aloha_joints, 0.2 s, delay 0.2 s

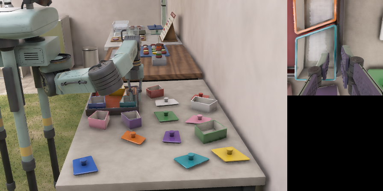R joints 51 102 -71 132 -69 95 -9, 542 100 887, 1 0 -100, 100 5 1, 20. Torso joints 582. Base. Camera 635 -1287 1409, -4 94 -35, 100 3 -4
[0.898, 1.786, -1.245, 2.309, -1.198, 1.656, -0.156, 0.17, 0.582, 0.000, 0.000, 0.000]

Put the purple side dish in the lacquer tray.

[0.976, 1.785, -1.155, 2.272, -1.134, 1.739, -0.293, 0.23, 0.582, 0.000, 0.000, 0.000]
